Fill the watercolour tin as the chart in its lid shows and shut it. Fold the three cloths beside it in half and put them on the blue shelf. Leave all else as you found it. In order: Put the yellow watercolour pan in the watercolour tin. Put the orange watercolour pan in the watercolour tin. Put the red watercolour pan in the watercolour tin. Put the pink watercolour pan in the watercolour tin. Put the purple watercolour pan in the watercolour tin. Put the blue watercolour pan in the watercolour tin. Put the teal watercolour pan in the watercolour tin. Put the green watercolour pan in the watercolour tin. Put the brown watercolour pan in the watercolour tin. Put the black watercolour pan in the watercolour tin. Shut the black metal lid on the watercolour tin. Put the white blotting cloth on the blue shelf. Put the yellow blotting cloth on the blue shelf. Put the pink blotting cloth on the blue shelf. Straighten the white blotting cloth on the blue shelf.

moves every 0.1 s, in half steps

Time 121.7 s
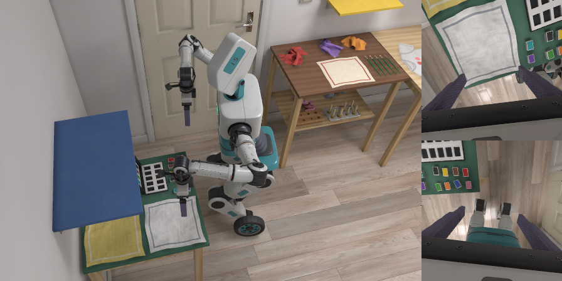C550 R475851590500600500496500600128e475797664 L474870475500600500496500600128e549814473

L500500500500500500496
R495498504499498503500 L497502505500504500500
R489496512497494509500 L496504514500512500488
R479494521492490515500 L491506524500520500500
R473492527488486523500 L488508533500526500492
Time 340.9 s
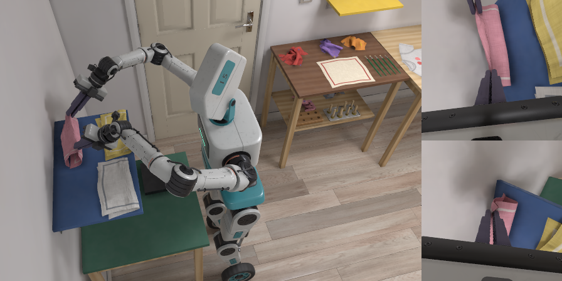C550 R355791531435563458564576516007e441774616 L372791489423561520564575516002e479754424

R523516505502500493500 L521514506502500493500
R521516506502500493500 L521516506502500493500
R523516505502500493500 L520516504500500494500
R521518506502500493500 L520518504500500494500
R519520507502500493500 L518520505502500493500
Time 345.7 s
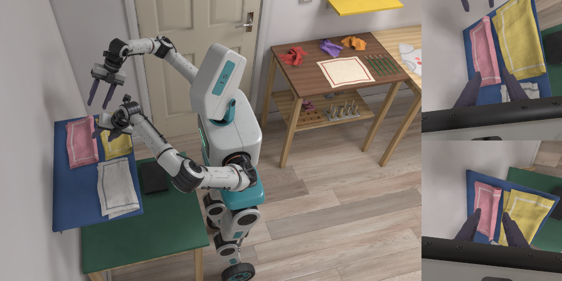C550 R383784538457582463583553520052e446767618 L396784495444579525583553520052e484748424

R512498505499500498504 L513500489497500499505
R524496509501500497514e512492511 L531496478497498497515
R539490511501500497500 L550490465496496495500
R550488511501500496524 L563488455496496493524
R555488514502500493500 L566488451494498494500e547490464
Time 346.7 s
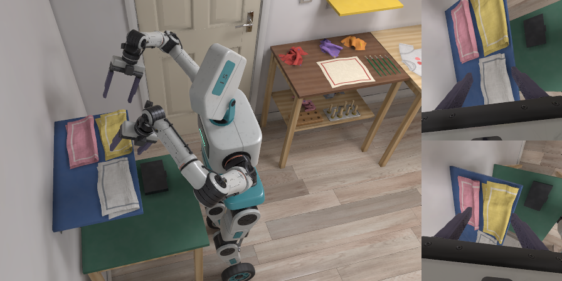C550 R406779544463586464586546521095e454765625 L425779474451586516586546521095e504746409

R555490516502500493500 L567490453493496492500e542504474
R554490516502498493510 L567490453493496492509e543506476
R553488515502500493500 L566490451495496491500e541506476
R553488515502500493509 L566488451495496491510e539508479
R555490514502500493500 L566488451493496492500e538510481
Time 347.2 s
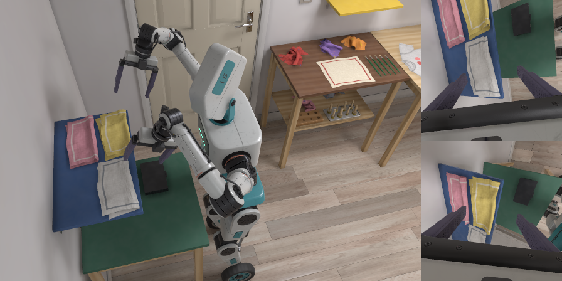C550 R421776549468588465589541521123e458763629 L443776461456590509589541522124e516748402

R554490516502500493505 L565488454493496492505e536510482
R542490514 L553490462496498493500e529508486
R530494507 L538494473496498495500
R514498504501500497500 L517498486
L503500497
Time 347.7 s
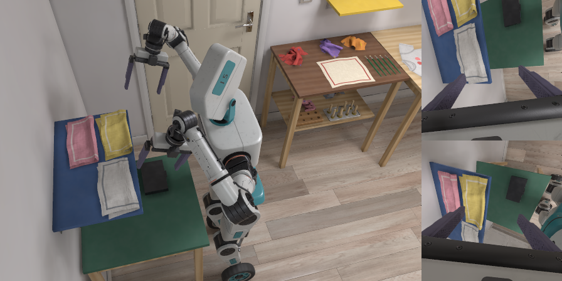C550 R431774552470589466590538522128e461763630 L456774452460592505590538522128e523751398

L498502501499500498500
hold
L497500499500500500494
L489506493499502498500
L476514483498506494500
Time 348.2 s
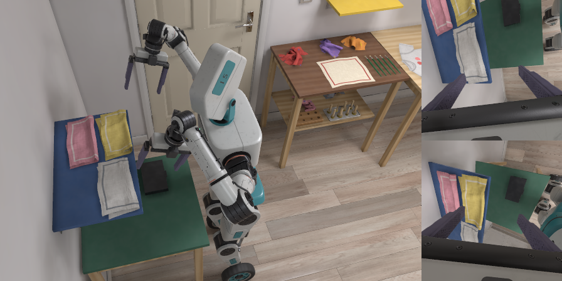C550 R431774552471590467590537522128e461763630 L455774451461592505591537521128e522751399

R500500500 L460522473494508489500
L449526466494510487500
R500500500 L445528461492512488500
L447530460492512488500e465504509
L447530460494510489500e466502511
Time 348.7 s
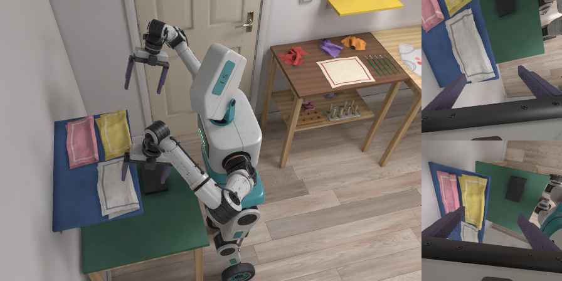C550 R431774552471590467590537522128e461763630 L442781442473596503596526510122e512752400

L445528461494510489494e460504513
L445528461492512488500e454506515
L445528461492512488494e454504519
L445528461493512490500
L448528462493512490494
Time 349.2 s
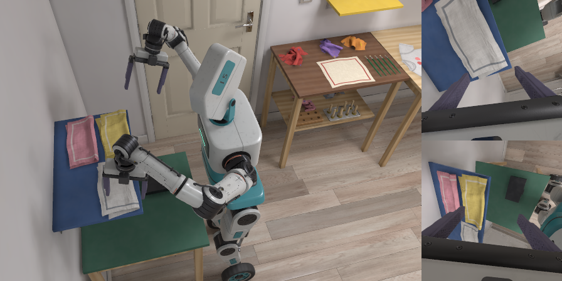C550 R431774552471590467590537522128e461762630 L427789431486599500599514498110e499754405

L454528468494510489500
L460528475497508490494
L467528481499506492500
L472528486500506494494
L475528487502506493500
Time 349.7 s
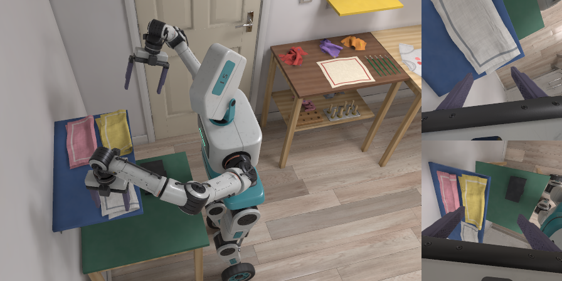C550 R431774552471590467590537522128e461762630 L416797425495600499599505489092e488758410

L475528487502506493494
L479524488500504494500
L485516492499502496494
L492506496500502500500
L497502499500502500494
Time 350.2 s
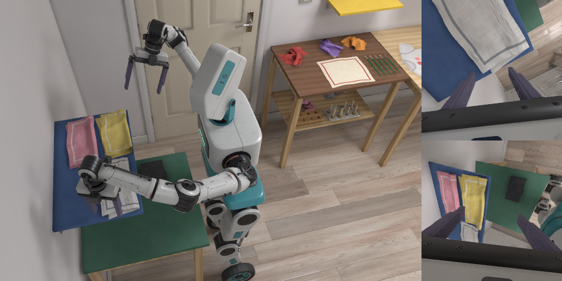C550 R431774552471590467590537522128e461762630 L411803422500600500599500486080e482761414

L500500500500500500500
L500500500500500500494
hold
L500500500500500500494
hold
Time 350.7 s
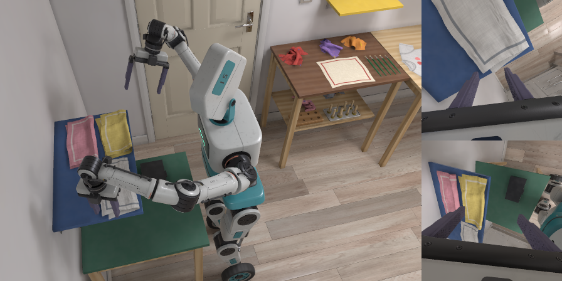C550 R431774552471590467590537522128e461763630 L411803422500600500599500485062e481761414

L500500500500500500494
hold
L500500500500500500494
hold
L500500500500500500494
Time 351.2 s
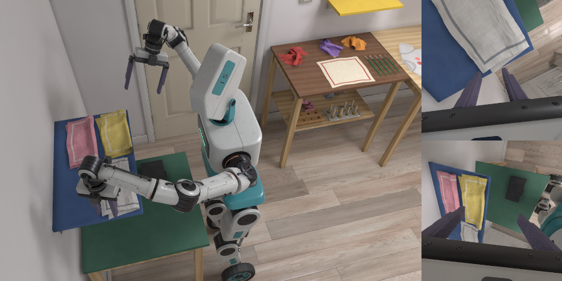C550 R431774552471590467590537522128e461763630 L411803422500600500599500485050e481761414

hold
L500500500500500500494
hold
hold
L500506500
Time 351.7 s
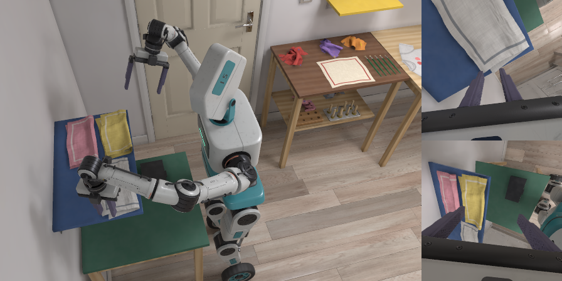C550 R431774552471590467590537522128e461763630 L411803422500600500599500485038e481761414

L500512500e505498496
L498518501
L498520501
L500520500
L500514500
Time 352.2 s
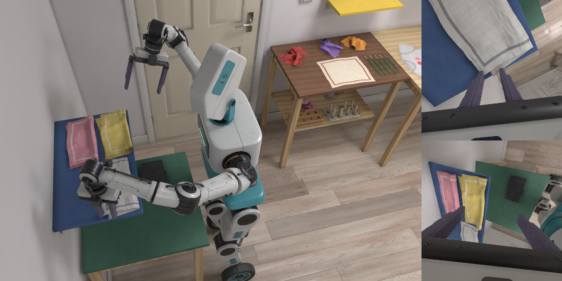C550 R431774552471590467590537522128e461762630 L411808422500600500599500485038e482762413

L500510500
L500506500
hold
L500500500500500500497
hold
hold
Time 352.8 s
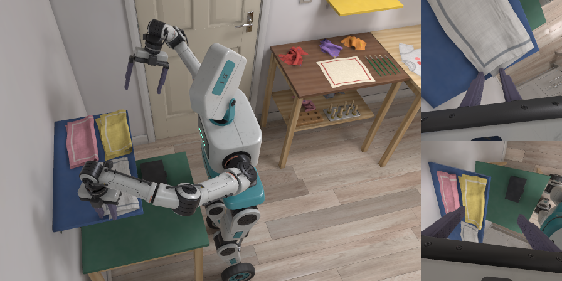C550 R431774552471590467590537522128e461762630 L411809422500600500599500485035e482762412

hold
hold
L500500500500500500494
hold
hold
hold
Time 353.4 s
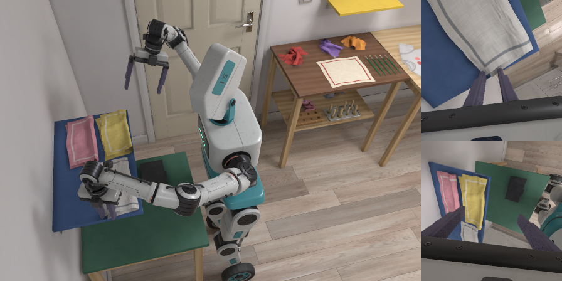C550 R431774552471590467590537522128e461762630 L411809422500600500599500485029e482762412

L500502500500500500495
hold
hold
hold
L500500500500500500495
hold
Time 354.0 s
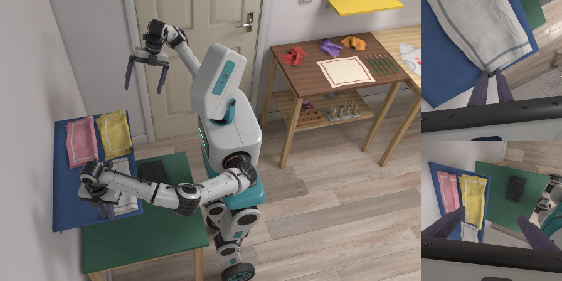C550 R431774552471590467590537522128e461762630 L411809422500600500599500485019e482762412

hold
hold
L499500498500500500495
hold
L500502500
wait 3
